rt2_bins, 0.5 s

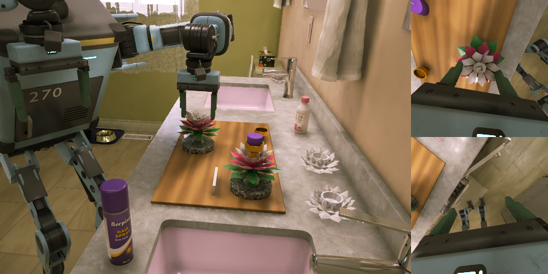R 470 -167 221, 0 0 -100, 0 -100 0, 110. L 475 218 112, 0 0 -100, -83 -56 0, 72. Base. Camera 1077 -404 426, -62 67 -41, 73 68 2

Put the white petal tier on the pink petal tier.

0 128 128 128 128 128 128 0 128 127 127 128 128 128 62 128 128 128
